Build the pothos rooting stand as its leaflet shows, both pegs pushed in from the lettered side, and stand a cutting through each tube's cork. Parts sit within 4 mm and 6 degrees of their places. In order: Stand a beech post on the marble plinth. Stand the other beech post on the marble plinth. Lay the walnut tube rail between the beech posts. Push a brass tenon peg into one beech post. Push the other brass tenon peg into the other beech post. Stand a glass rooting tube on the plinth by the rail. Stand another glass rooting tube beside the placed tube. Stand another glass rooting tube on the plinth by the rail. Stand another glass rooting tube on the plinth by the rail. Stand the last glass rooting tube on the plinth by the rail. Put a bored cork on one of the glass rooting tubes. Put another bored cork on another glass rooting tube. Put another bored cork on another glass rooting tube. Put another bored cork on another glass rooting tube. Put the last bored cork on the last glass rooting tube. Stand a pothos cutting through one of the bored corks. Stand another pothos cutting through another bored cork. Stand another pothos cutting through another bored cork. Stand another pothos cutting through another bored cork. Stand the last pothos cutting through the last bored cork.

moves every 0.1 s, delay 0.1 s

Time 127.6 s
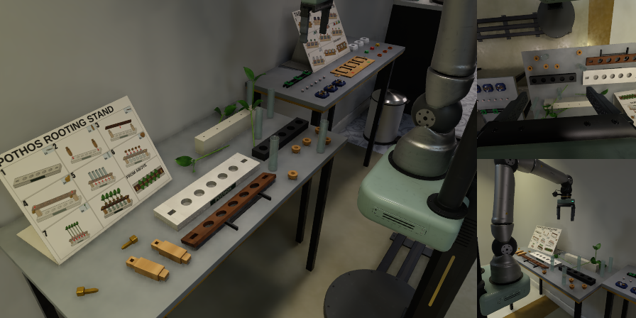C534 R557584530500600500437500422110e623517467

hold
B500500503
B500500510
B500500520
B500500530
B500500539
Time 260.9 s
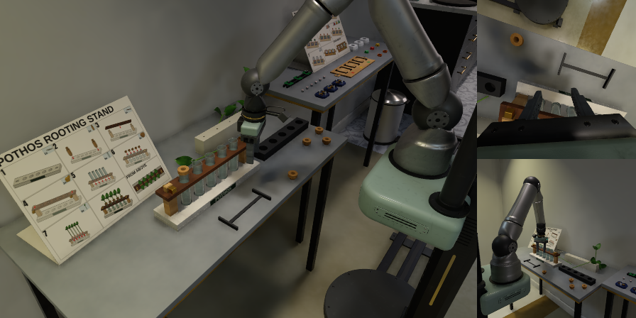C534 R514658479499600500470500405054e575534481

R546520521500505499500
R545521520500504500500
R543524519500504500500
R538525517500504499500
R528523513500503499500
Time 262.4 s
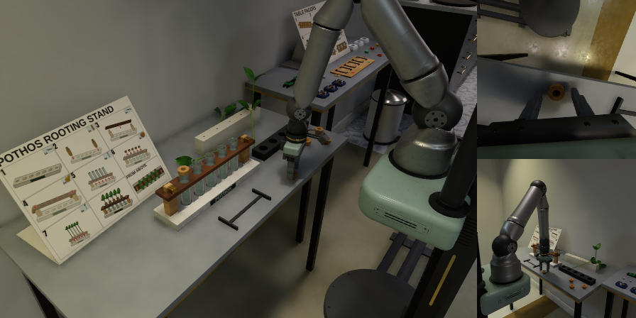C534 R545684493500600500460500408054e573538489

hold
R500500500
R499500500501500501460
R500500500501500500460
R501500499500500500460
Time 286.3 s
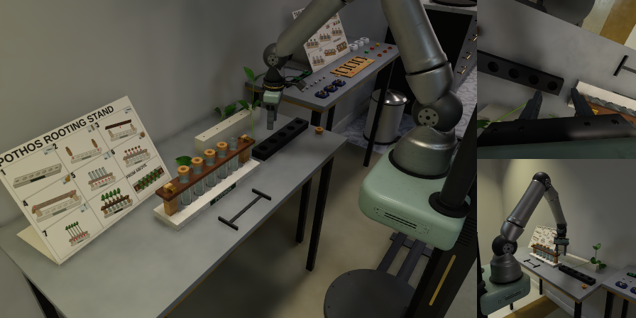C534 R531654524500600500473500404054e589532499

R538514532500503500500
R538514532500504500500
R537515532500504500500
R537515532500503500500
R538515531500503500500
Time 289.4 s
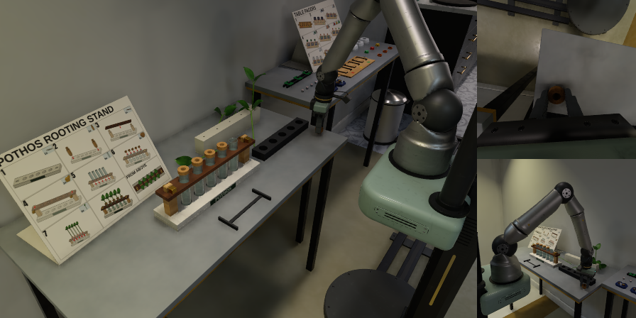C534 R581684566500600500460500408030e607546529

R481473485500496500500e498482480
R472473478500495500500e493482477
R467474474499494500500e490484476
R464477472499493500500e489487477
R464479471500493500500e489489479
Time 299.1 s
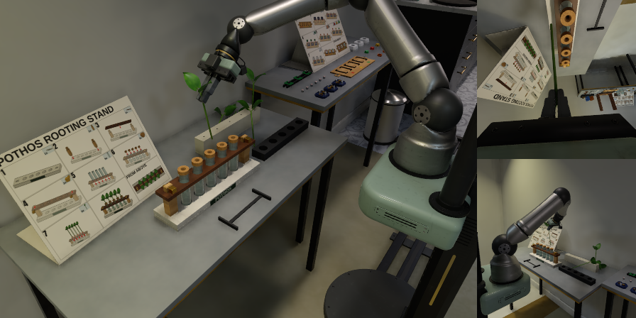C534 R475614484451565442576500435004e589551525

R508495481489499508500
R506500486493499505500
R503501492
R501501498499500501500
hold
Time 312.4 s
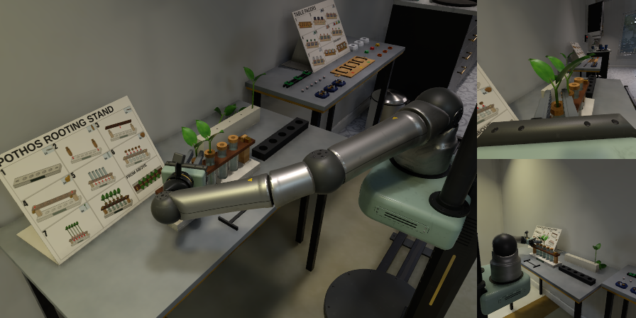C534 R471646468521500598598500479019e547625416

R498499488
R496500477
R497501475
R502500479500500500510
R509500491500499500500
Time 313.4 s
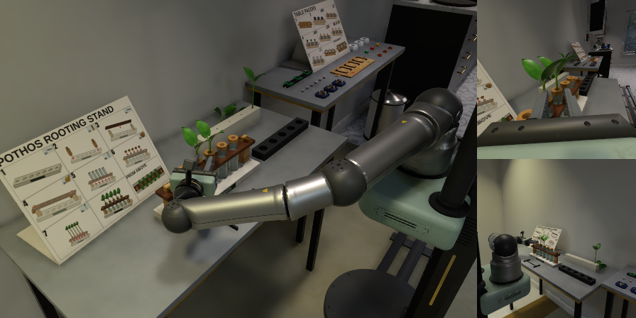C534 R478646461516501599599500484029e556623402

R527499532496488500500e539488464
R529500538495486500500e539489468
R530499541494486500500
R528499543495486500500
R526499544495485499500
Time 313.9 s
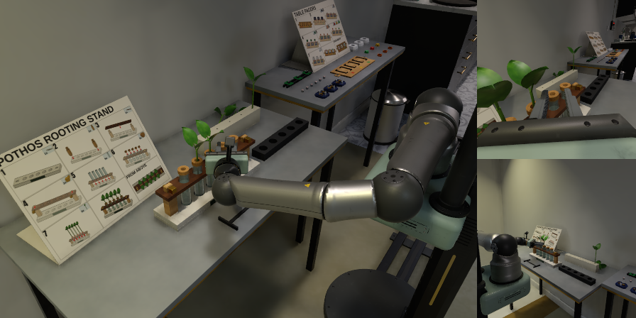C534 R493645480494510599600500506029e575616384

R525499545494485499500
R525499545495486499500
R523500545495486499500
R522499546495486498500
R521498547495486498500
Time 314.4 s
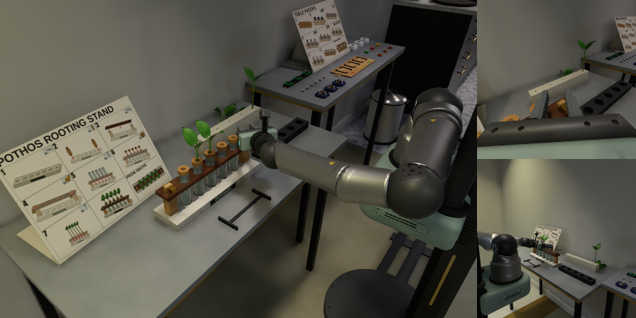C534 R507645505467520592594500533029e579610381

R520499546495486498500
R519499546495486497500
R517499547496486497500e452497543
R516499547496486497500
R514498547496485497500
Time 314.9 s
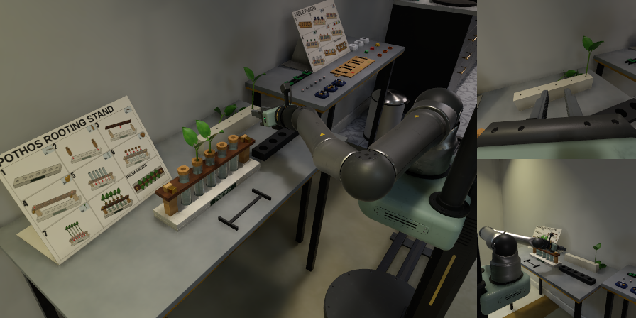C534 R518644531446530578582500557029e559611397

R513499547495485497500
R511500548496486497500
R510499549496485497500
R508498549496485496500
R505499550497485495500
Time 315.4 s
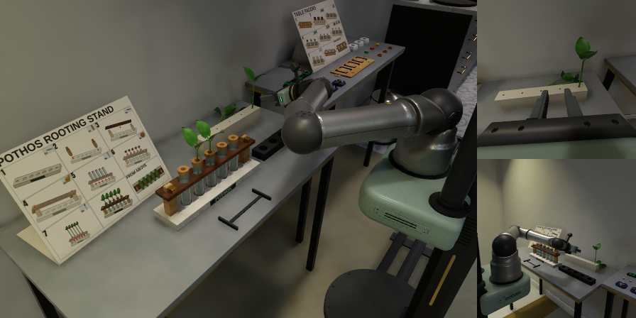C534 R525644558429539558564501577029e536610440

R500499549497485496500
R496500548497486496500
R492501537498490497500
R489503524499495498500e504505527
R491503512
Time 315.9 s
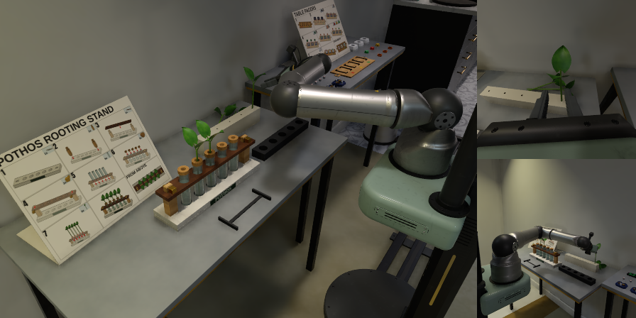C534 R525644584420548537542501591029e535610480

hold
hold
hold
R490506504
R481512508
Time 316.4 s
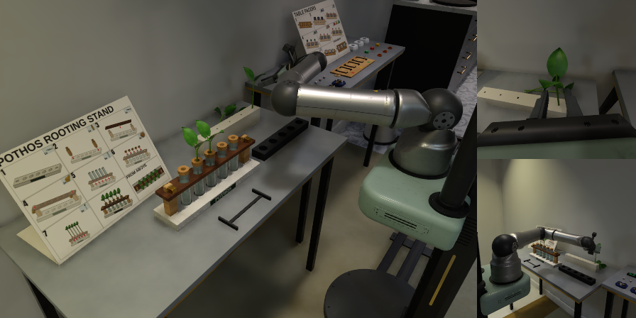C534 R523645587420549535541501591029e535611483

R481513509
R486509507
R492505503
hold
hold
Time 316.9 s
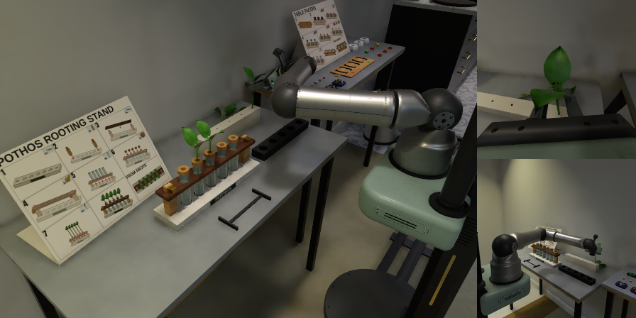C534 R515650591420549535541501591029e535614484

R500500500500500501471
hold
hold
hold
R500498500
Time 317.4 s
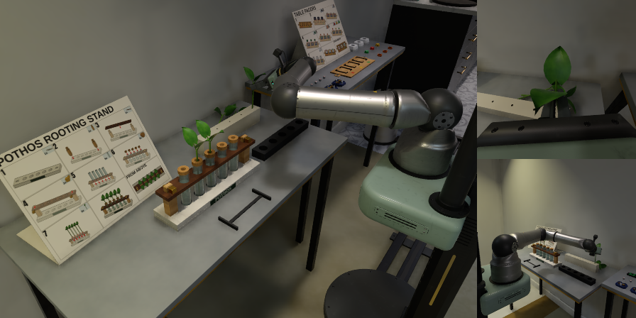C534 R515650591420548535541502591004e535614484

R500491500
R500481500
R500470500
R500463499e500482498
R499464496e500484496
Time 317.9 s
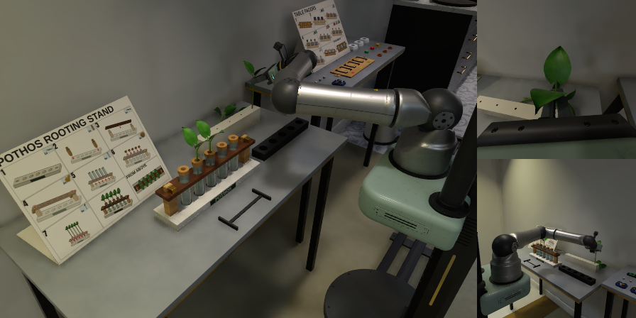C534 R515642591420548536541501591004e535609483

R497469490e499485490
R493472477500500500500e497486476
R490474464e496487463
R488477457e497489455
R487480455e499492452
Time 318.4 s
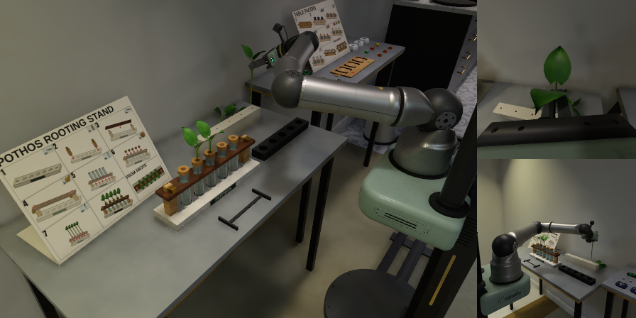C534 R512624580420548536541501591004e534601473

R487484453500500499500e502494450
R487486453e505495450
R487488452e507500449
R486489452
R486491452
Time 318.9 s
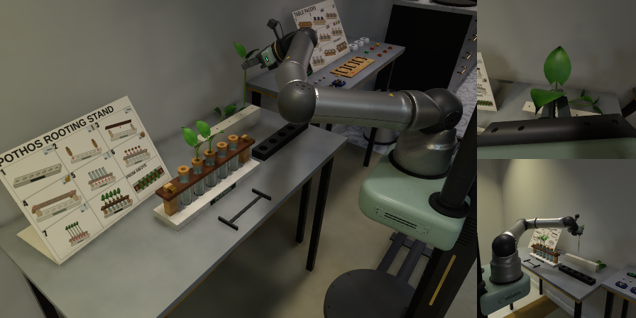C534 R505615554420549536542501591004e536598445

R487493451500500499500
R486493451e519508451
R486494451e522509452
R486495451e525508454
R486495451e527508456
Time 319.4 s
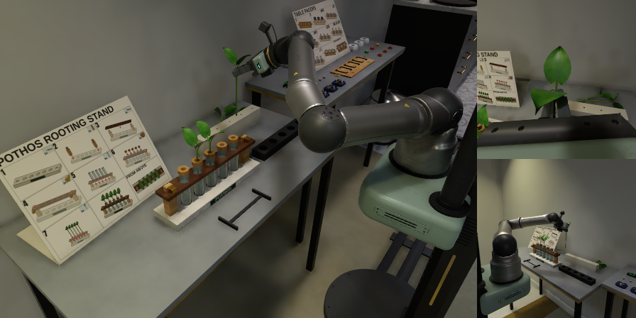C534 R497611527421549536542500591004e545600417

R486497451e528511460
R487498451500500499500e529513463
R487501452
R487503455
R490505466
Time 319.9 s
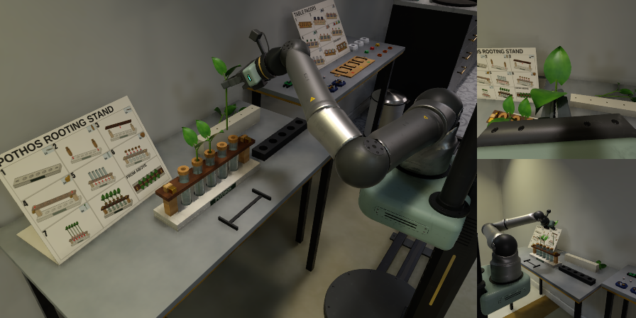C534 R489610499421550536542500591004e561606395

R494507479
R497505491
hold
hold
hold
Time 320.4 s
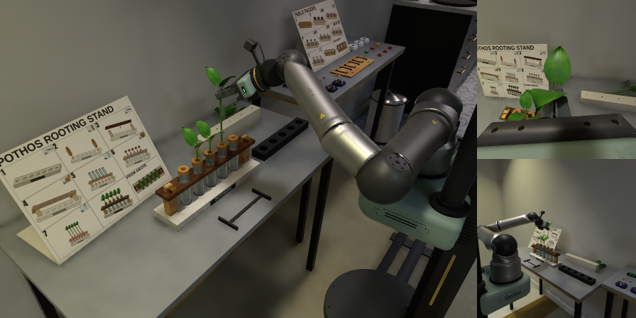C534 R486612489421550536542500591004e568609389

R500505500
R500510499e500510499
R500514499
R500518500
R500526500
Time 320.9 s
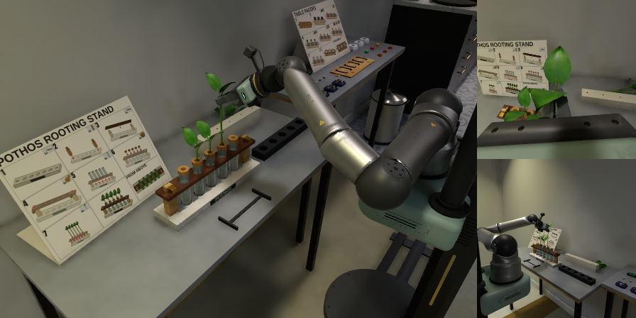C534 R486617488421550536542500591004e568612388

R500536500e504527499
R501540501e505531499
R501540500e506529500
R500538499e507522499
R500535500e506507497
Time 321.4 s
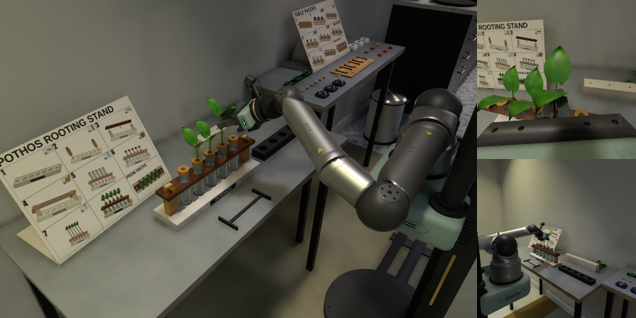C534 R486637488421550536542500591004e571626388

R500527501e504502497
R501517500
R501508500
hold
hold
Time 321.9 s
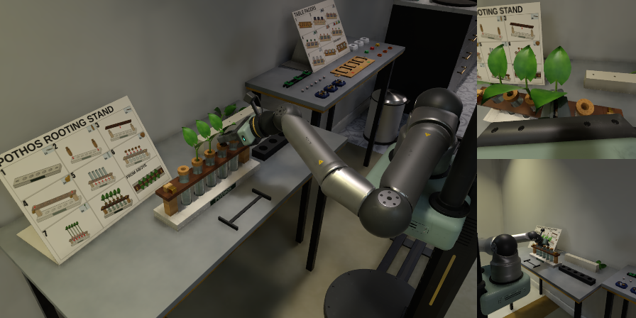C534 R486647489421550536542500591004e573630387

R500500500500500500515
hold
hold
hold
R501499499
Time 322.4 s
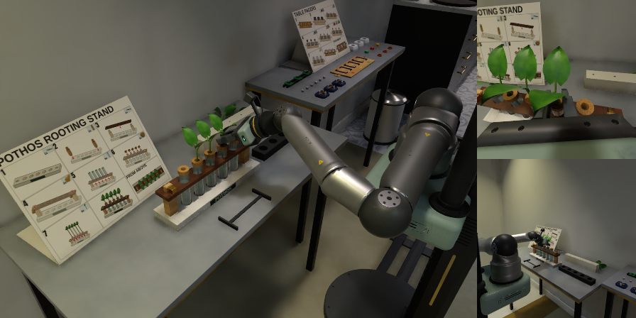C534 R486647489421550536542500591019e573630387

R509494495
R519488492
R524486495500501499500
R524487502498502498500e505488494
R525490517494505496500
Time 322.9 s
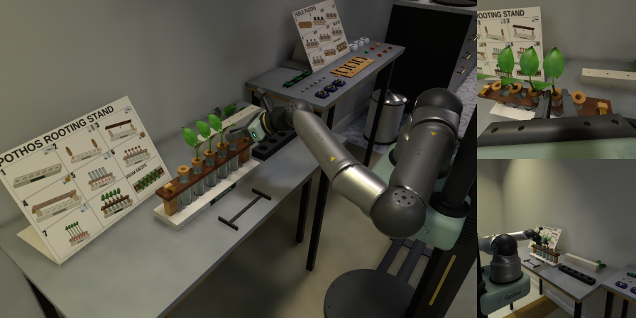C534 R495642486422551537542500591019e577626384

R525493532490508494500
R522497542488510492500e462460526
R518499545487510492500
R514501547486511493500e458467541
R512503548486511493500e460471547
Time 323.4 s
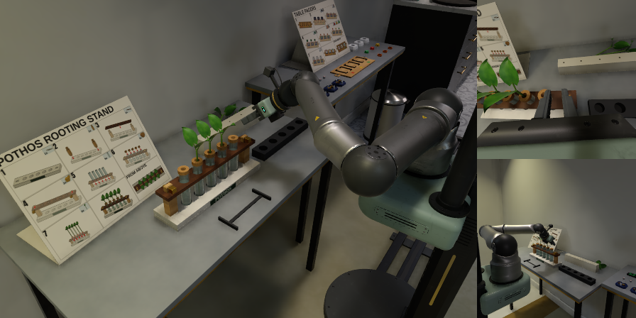C534 R507640506435567536558512581019e562608394

R508505548486510493500e463472552
R506506548486511494500e467477557
R503507549486511495500e471481559
R501509548485511496500e475484562
R499511548485511497500e480489563
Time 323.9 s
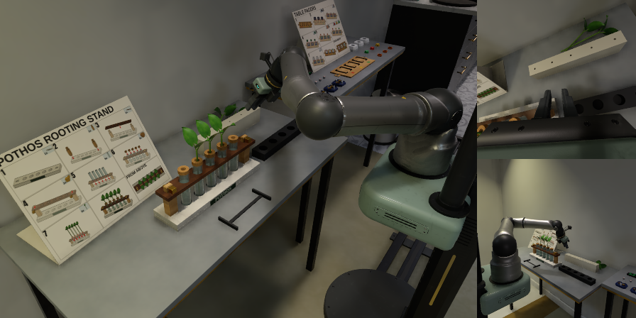C534 R511643534450582527575525561019e543594424

R496511547486510497500e485492563
R494513546485510498500e489496563
R492515546485511499500e493500564
R490517544485511499500e497504563
R488518542485510500500e501508563
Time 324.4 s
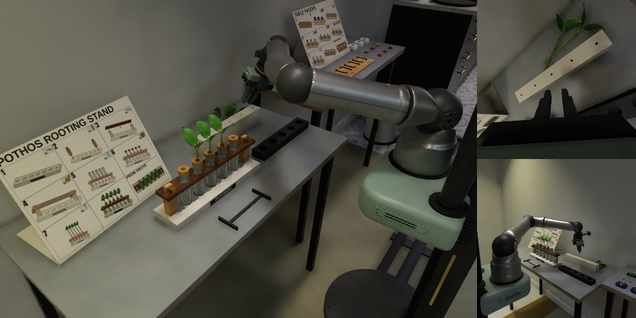C534 R508651560458590510586536535019e535591460

R486520541485510501500e506510563
R483522540485511501500e510515562
R481524537485511502500
R479526534485511503500
R477528531486510504500
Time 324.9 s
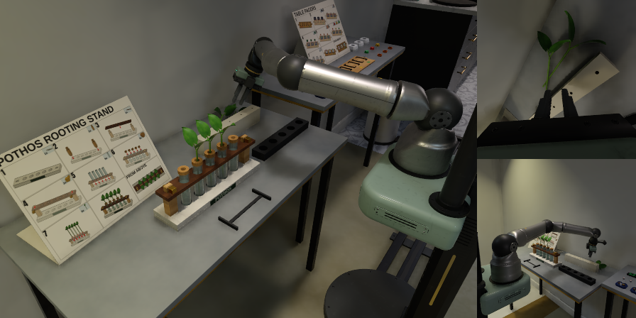C534 R499663582457590492590543505019e540598495

R477528526488509504500
R481524517492507503500
R485519508496504502500
R490511503
hold
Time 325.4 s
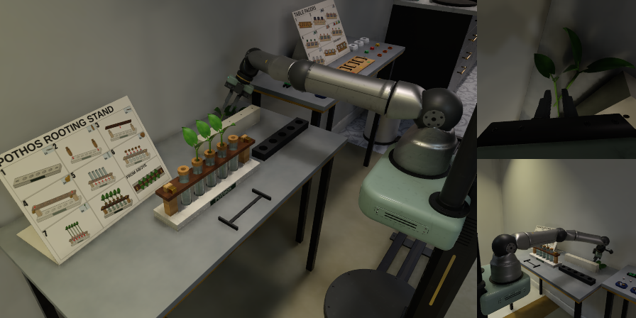C534 R489676593452586483588546486019e552610520

R499500499500500501500
hold
hold
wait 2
R499500500
hold
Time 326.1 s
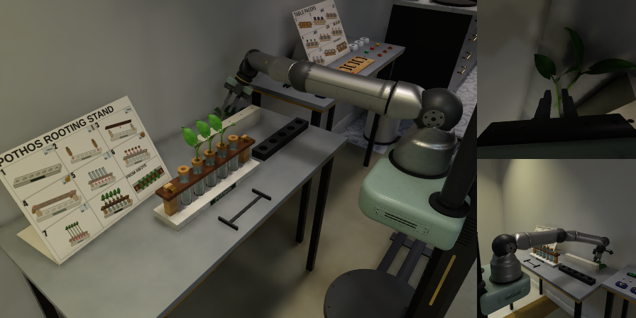C534 R489676593451586483587547486019e553611521

hold
hold
R494511497
R488521496
R488522496
R491516497
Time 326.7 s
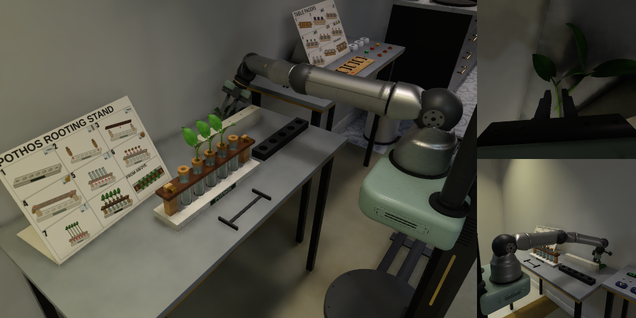C534 R486681592451586482587547486019e554614522

R495508498
R499503500
hold
R500500500500500500481
hold
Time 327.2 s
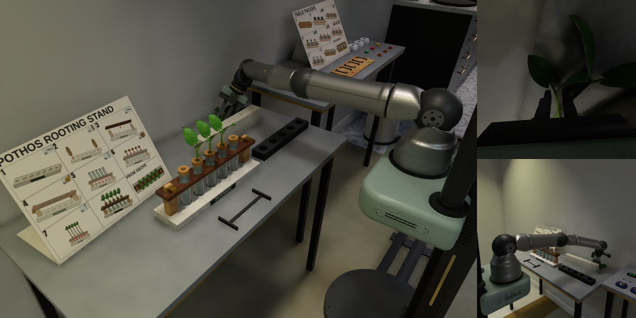C534 R484685591451586483587547486019e555617523

hold
hold
R500498500
R500491500
R498481498
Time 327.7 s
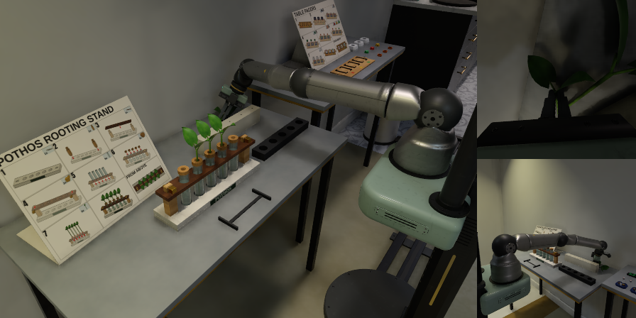C534 R484684591451586482587547486004e555617523

R492470492
R486463484
R481462476501500499500
R480465470502500499500
R480468467505501498500e478478454
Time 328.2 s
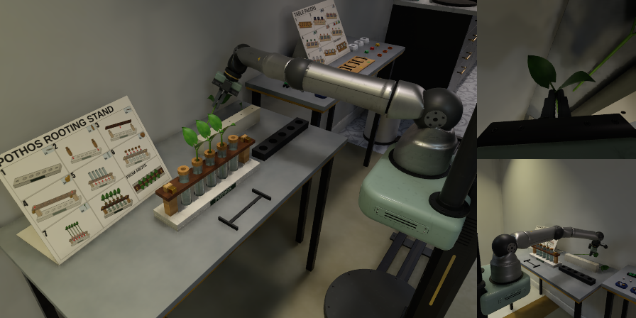C534 R477666583452586484587547487004e549606515

R481470466510502497500e476481445
R481472464513502497500e479483438
R483474463515502496500
R484476462515502496500
R485477461515502496500
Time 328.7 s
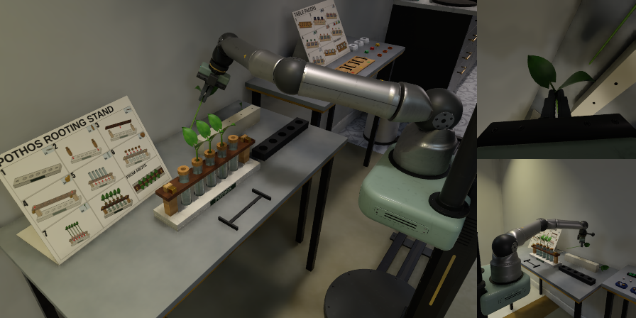C534 R466650563456590505590544493004e537596484

R487478459515503495500
R488478458515503495500
R488479458515502496500e502509446
R489480458515502496500
R491482457515502495500
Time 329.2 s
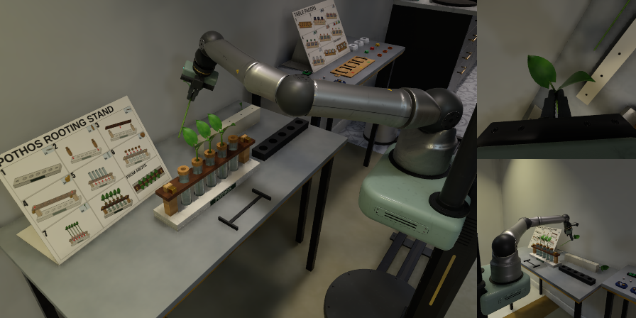C534 R459638539464588532593537501004e535595452

R493482456515503495500
R493482455515503495500
R494482455514502495500
R496483455514502495500
R497483454514503494500
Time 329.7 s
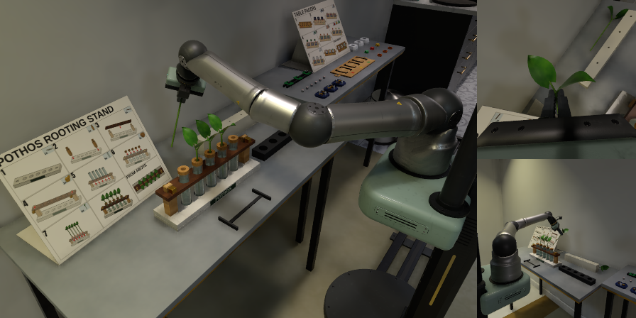C534 R456627514474578557596527506004e540602429

R498484453514503494500e508518480
R500484454515502494500
R501485453515502494500
R503485453514503494500
R505486453514503494500
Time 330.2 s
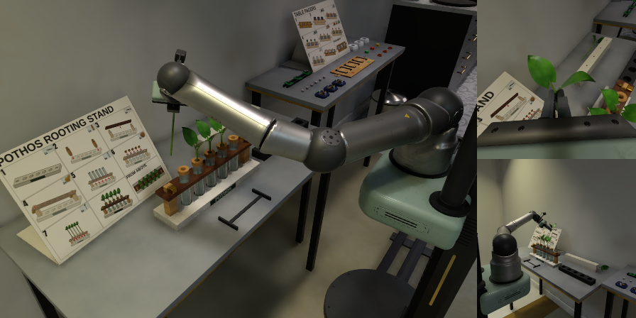C534 R455618488485561578599514507004e545611416

R507486453515502494500
R510487454514502494500
R512489458513503494500
R511494468509502495500
R509499479504501497500
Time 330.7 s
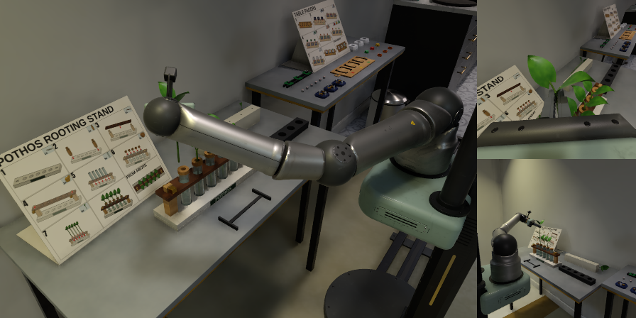C534 R460611463495539592600501505004e549615410

R505501490
hold
hold
hold
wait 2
R500505500
